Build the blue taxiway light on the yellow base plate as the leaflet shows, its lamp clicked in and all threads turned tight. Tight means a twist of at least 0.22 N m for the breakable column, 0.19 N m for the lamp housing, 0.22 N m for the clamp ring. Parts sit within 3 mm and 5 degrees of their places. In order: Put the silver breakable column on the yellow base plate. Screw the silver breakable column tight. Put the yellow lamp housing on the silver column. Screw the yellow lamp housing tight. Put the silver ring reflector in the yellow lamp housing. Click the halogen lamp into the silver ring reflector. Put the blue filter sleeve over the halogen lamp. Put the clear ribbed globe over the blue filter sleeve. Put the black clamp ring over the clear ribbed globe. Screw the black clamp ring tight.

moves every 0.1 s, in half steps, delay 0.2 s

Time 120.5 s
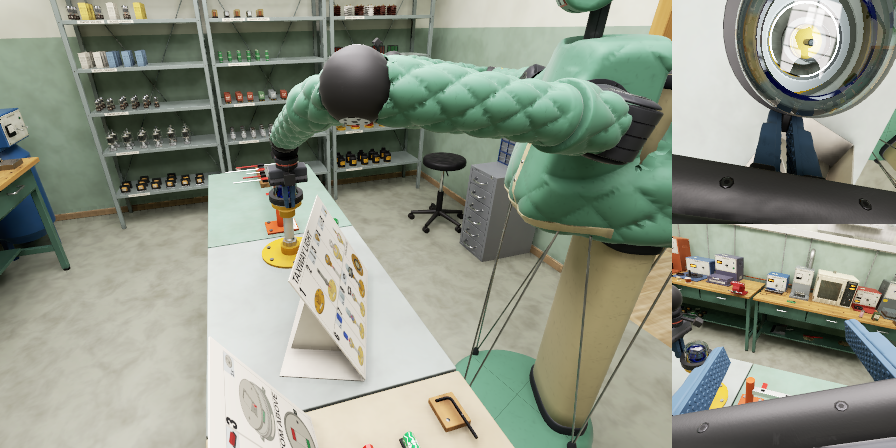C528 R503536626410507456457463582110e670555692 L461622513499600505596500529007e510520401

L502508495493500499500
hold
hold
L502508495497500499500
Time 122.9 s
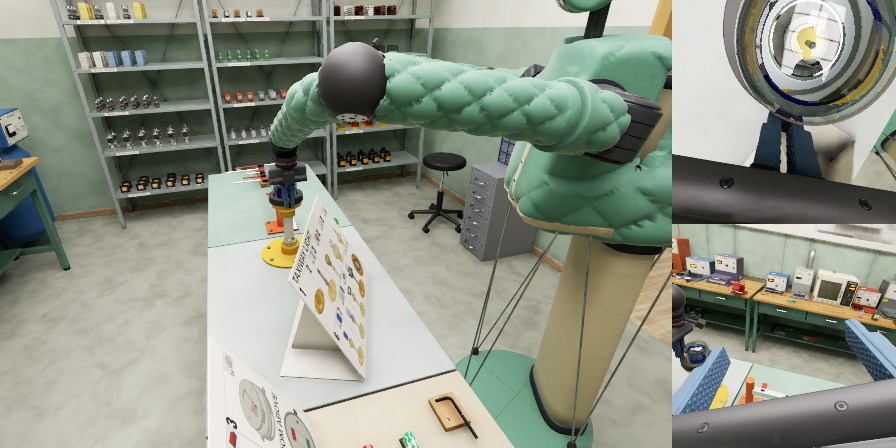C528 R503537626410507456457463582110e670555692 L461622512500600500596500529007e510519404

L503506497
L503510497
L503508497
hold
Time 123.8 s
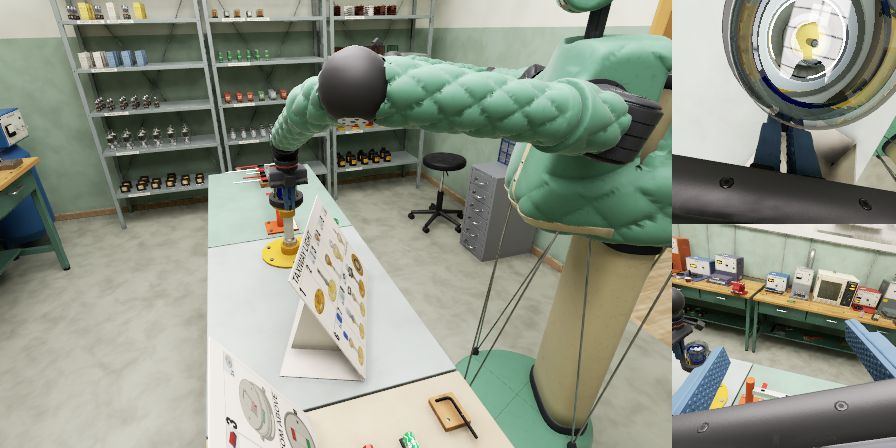C528 R503536626410507456457463582110e670555692 L461624512499600501596501529007e510520404

hold
hold
L501492497
L501476497
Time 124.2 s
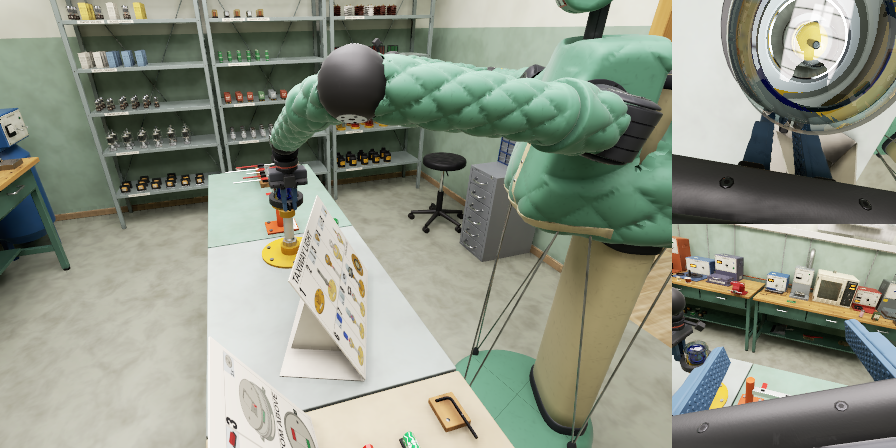C528 R503536626410507456457463582110e670555692 L461625512500600500596500529018e510519405

L504462498
L514468503
L525482507500500500482
L529496508
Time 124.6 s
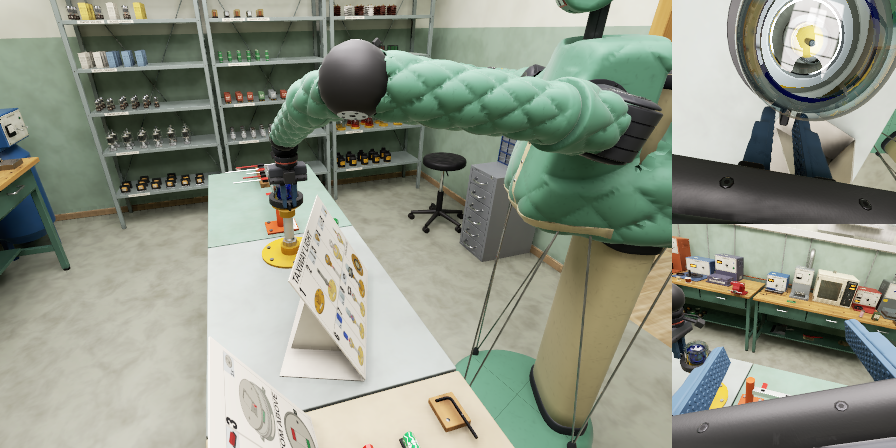C528 R503536626410507456457463582110e670555692 L461621512500600500596500529018e510518404

L529506508
L519520503
L503530497
L478524487
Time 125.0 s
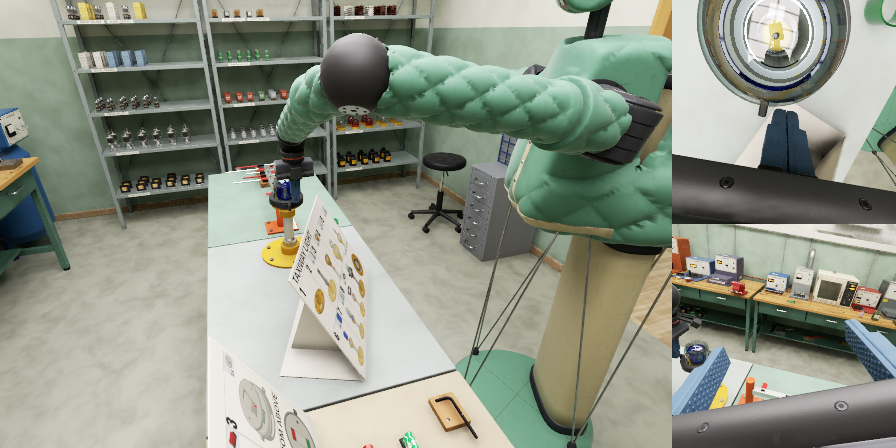C528 R504536626410507456457463582110e670555692 L467619514500600500596500529000e511516404

L453506480e493518514
L442498478
L438496484
L438496497
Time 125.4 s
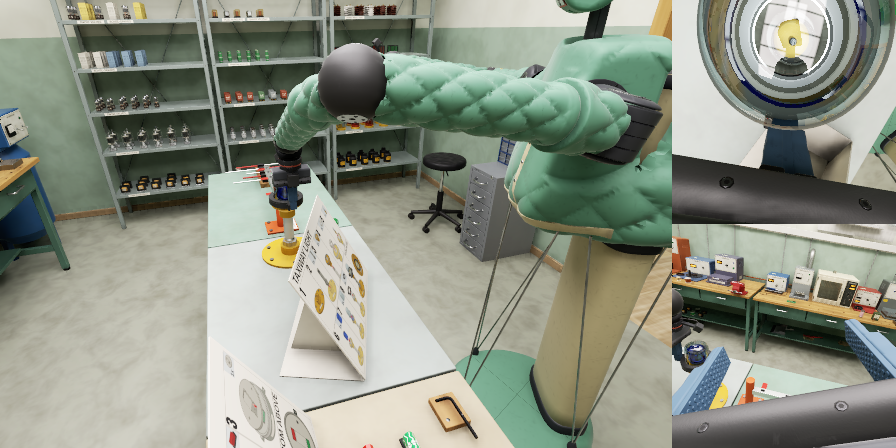C528 R503536626410507456457463582110e670555692 L462624513500600500596500529000e510519405

L437496510
L443498525
L453498539
L464496549
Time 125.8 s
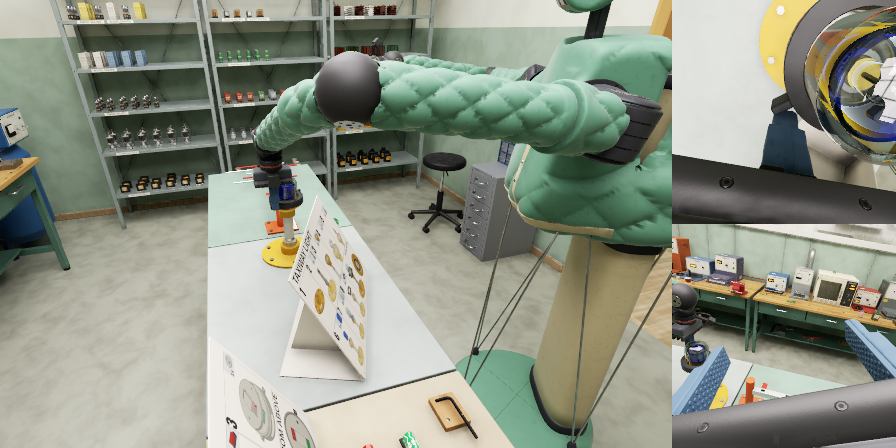C528 R503536626410507457457463582110e670555692 L448624512500600500596500529000e508523409

L473496556e486520581
L485498558
L491496562
L503496561
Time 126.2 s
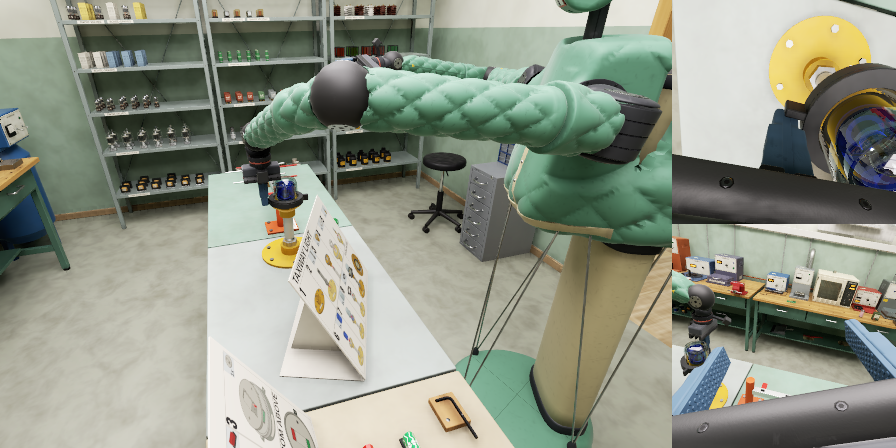C528 R503537626410507456457463582110e670555692 L440624523500600500596500529000e505526421

L516496560
L530496553
L542496545
L553496535
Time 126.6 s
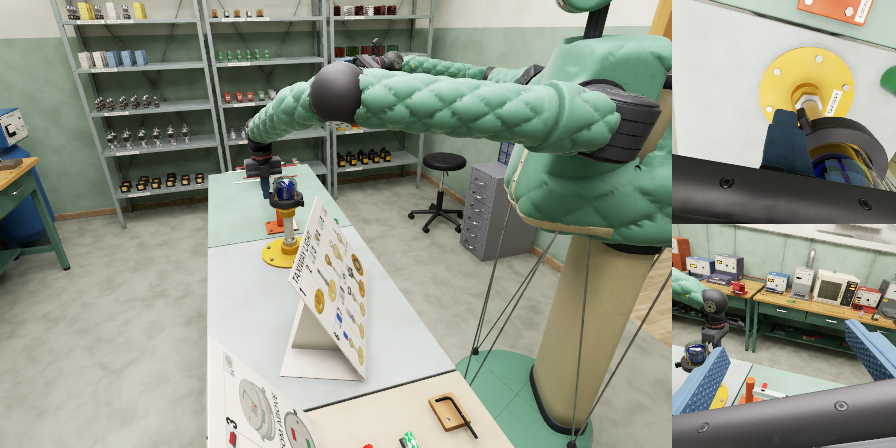C528 R503537626410507456457463582110e670554692 L440624536500600500596500529000e504528433

L560496525
L563496518e502494514
L565496510e501492513
L566498499e501494502
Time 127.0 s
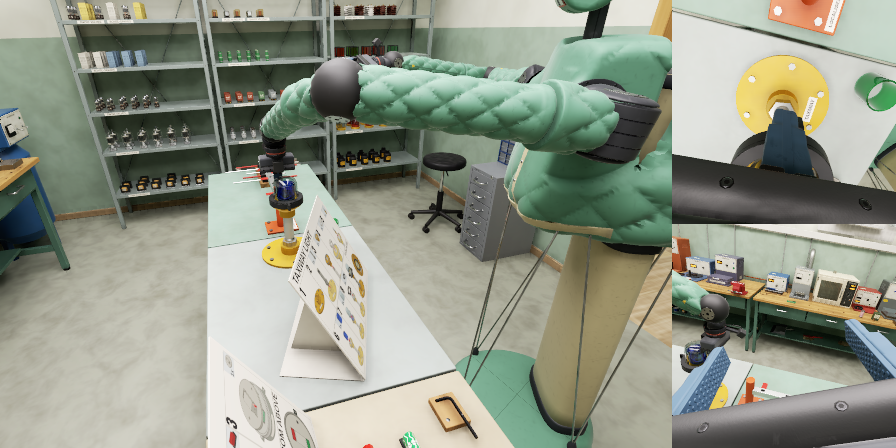C528 R503536626410507456457463582110e670554692 L450624545500600500596500529000e504526437

L565498484e502494488
L559496470
L554496457
L541496447
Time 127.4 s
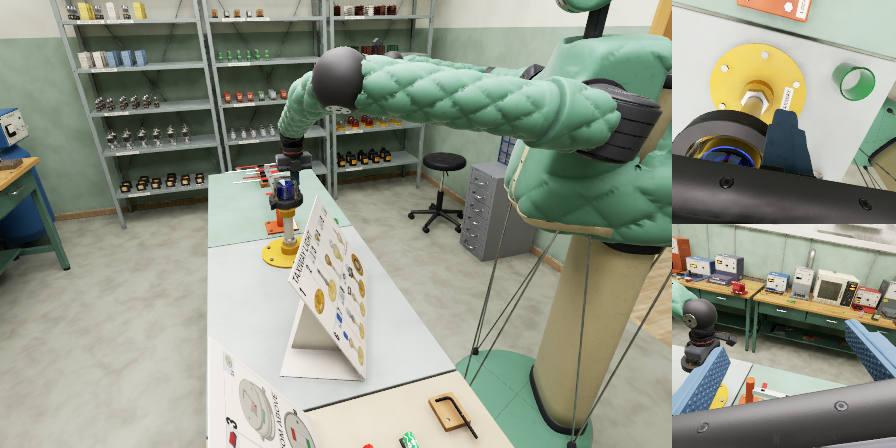C528 R504537626410507456457463582110e670555692 L464624545499600500596501529000e505521434

L530498440
L520498438
L514498434
L503498432e506502457
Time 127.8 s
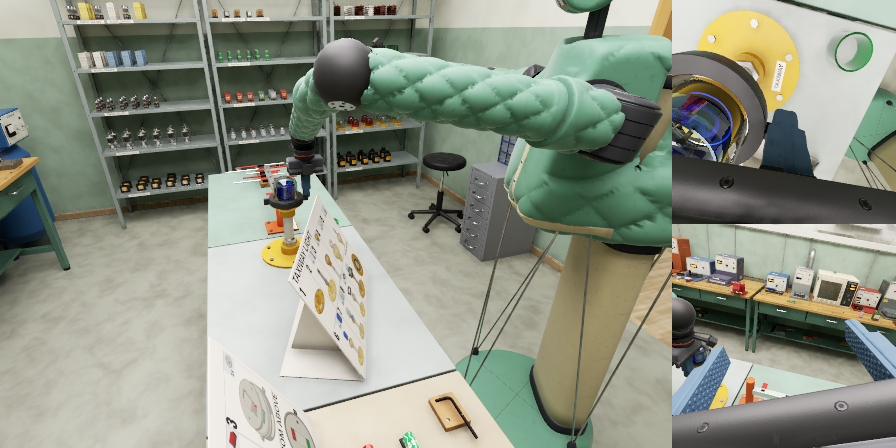C528 R504536626410507456457463582110e670555692 L473624535499600500596501529000e507518423

L489498435e506506461
L473496440e504510468
L464496448e502514478
L475496471
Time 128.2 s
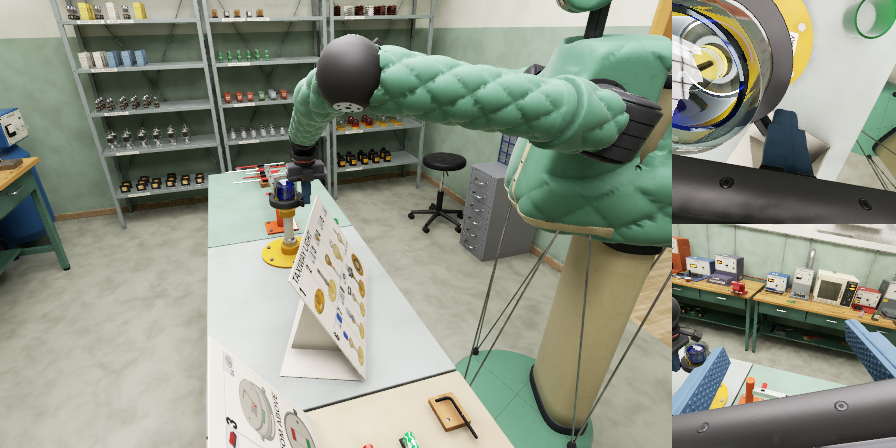C528 R504536626410507456457463582110e670555692 L473624521499600500596501529000e509517410

L494498490
hold
hold
L478496487
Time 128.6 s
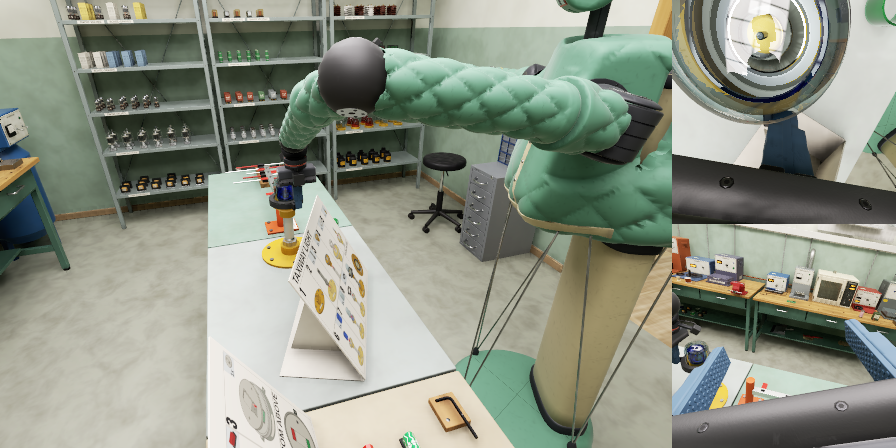C528 R503536626410507456457463582110e670555692 L468624515500600500596500529000e510517406

L452498476
L438498475
L439498484
L438498497
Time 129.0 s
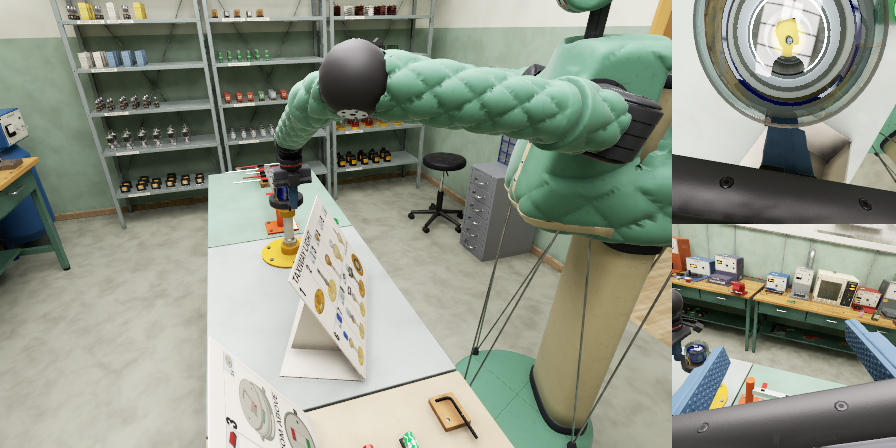C528 R504536626410507456457463582110e670555692 L463624513500600500596500529000e510519405

L437496510e485522549
L443496525
L453496539
L462496550
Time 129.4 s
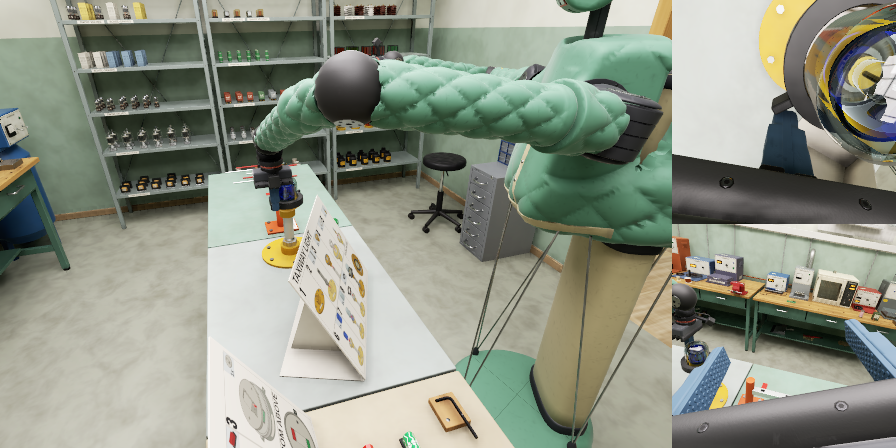C528 R503537626410507457457463582110e670555692 L447624513500600500596500529000e507523412

L472498554
L483498559
L490496560
L501496560
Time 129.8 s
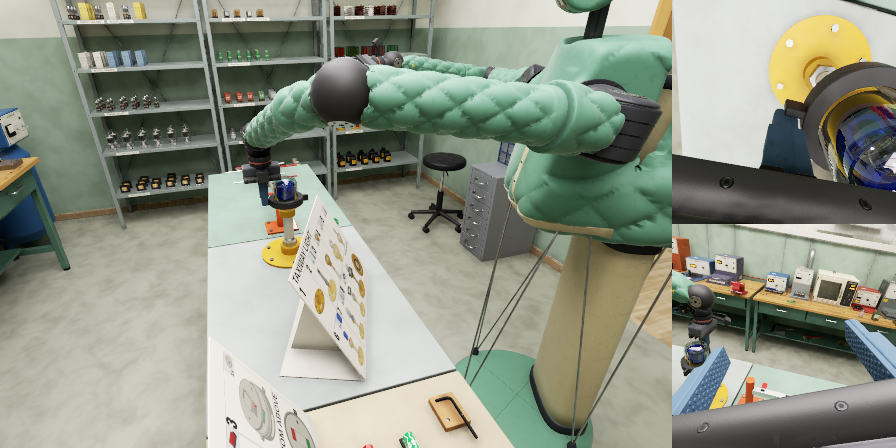C528 R503537626410507456457463582110e670555692 L440624522500600500596500529000e505525421

L514496561e494516571
L531496554e496510560
L543496547e498506548
L553496535e499504530
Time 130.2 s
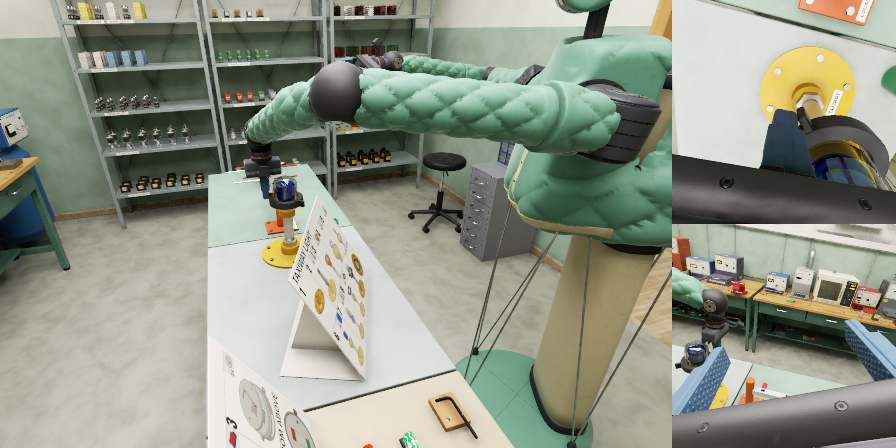C528 R503536626410507456457463582110e670555692 L440624536500600500596500529000e504527434

L560496525e500500522
L562496516e501498513
L565498510e501498508
L565498500e501496502
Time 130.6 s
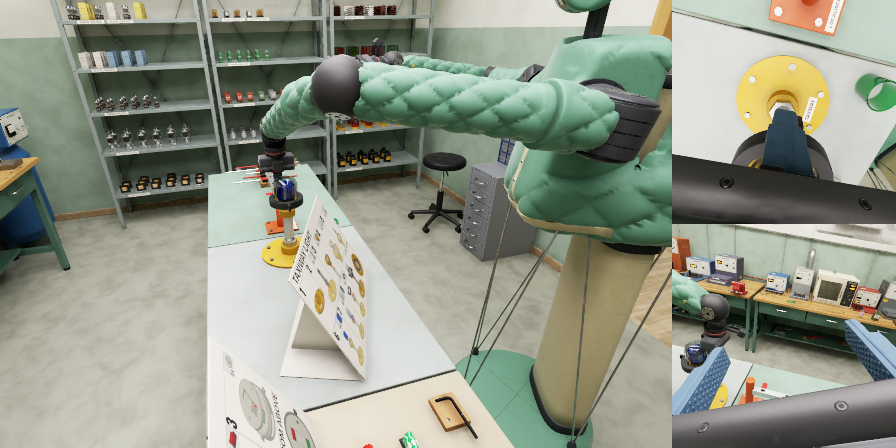C528 R503536626410507456457463582110e670554692 L450624545499600500596501529000e505525437

L566496488
L560496471
L554498458
L541496447
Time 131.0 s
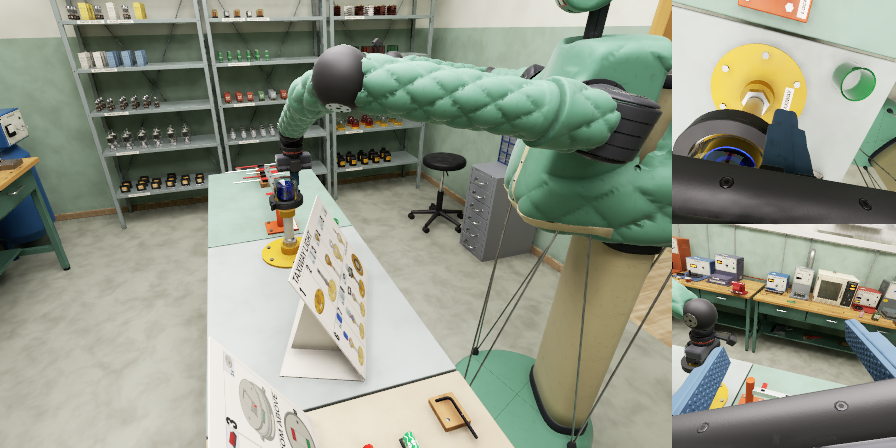C528 R503536626410507456457463582110e670555692 L464624545499600500596501529000e505520434

L530496440
L521498435
L517498435e506500457
L503498434e507500458
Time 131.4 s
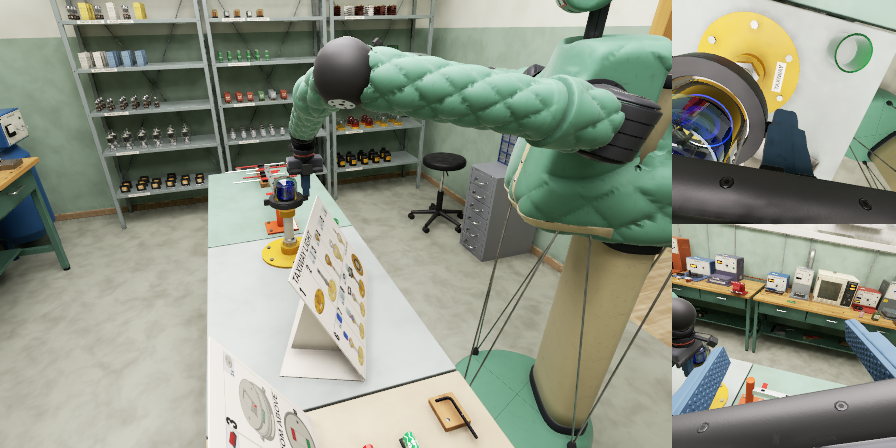C528 R504536626410507456457463582110e670555692 L472624535499600500596501529000e507517423

L489496435e506506461
L473498438e504514466
L464498448e501516476
L465498462
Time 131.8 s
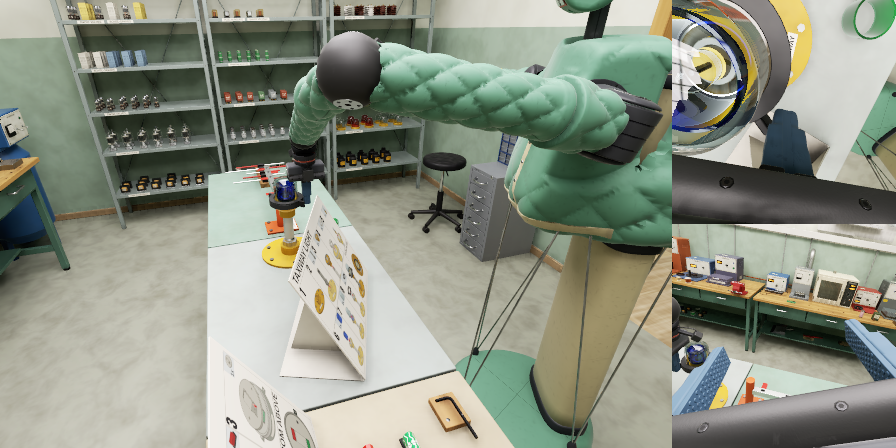C528 R504536626410507456457463582110e670555692 L473624522499600500596501529000e509515411

L474496478
L479496487
L484496492
hold
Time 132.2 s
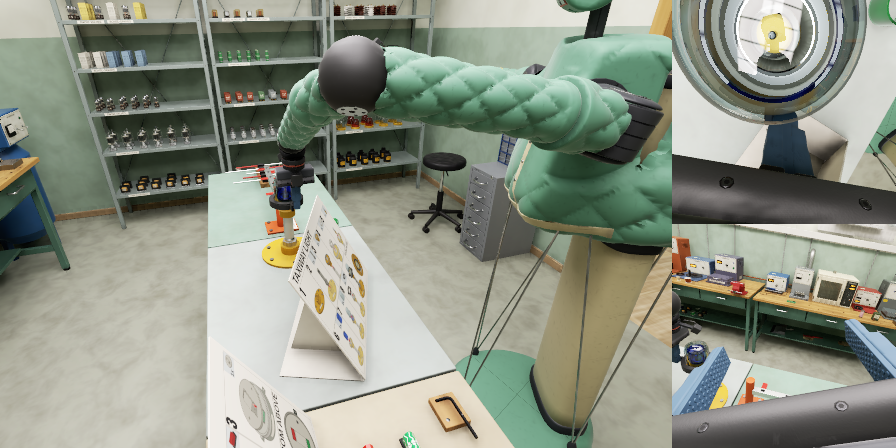C528 R503536626410507456457463582110e670555692 L466624514500600500596500529000e510517406

hold
hold
L494496496
L489498494
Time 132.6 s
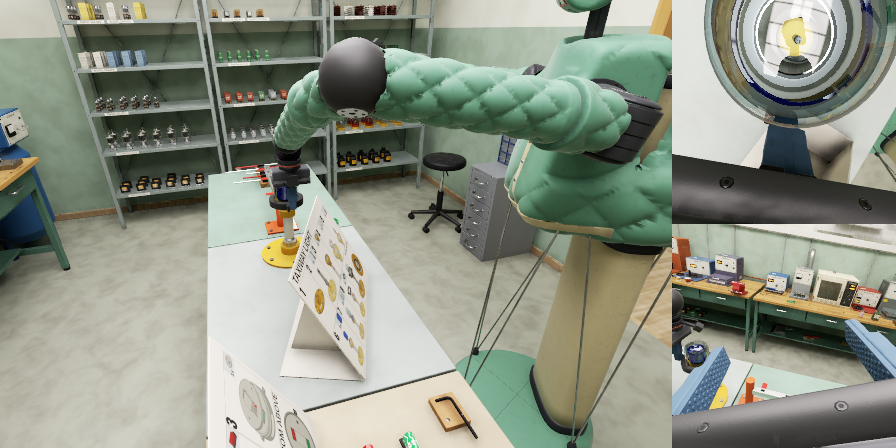C528 R503536626410507456457463582110e670554692 L463624513500600500596500529000e510517405

L486498493
L488498492
L493496494
hold
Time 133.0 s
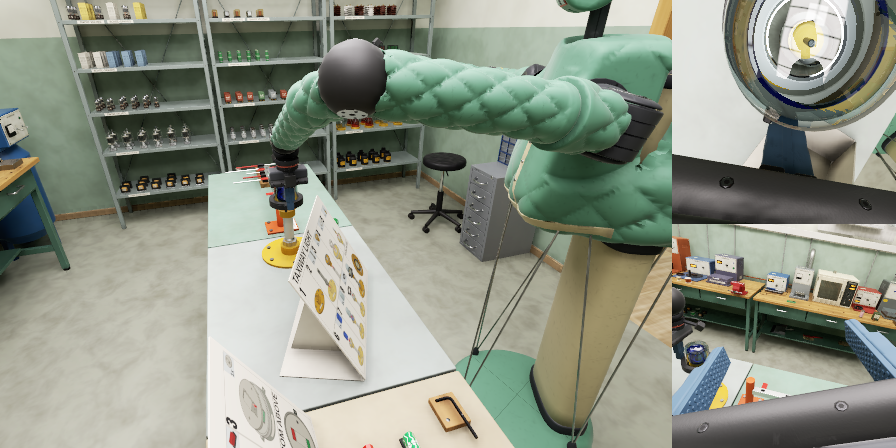C528 R503536626410507456457463582110e670555692 L461624512500600500596500529000e510518405

hold
L496496495
L493496494
L493496494
